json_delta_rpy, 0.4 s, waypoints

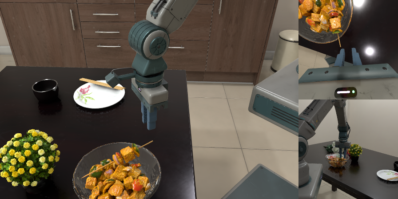R 288 497 128, 1 0 -100, 96 -27 1, 20. Camera -135 858 580, 63 -54 -57, -66 -75 -1

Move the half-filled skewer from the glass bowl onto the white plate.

{"arm": {"position": {"x": -23.9, "y": 15.6, "z": -33.8}, "rotation": {"roll": -0.5, "pitch": 0.3, "yaw": 4.5}}}
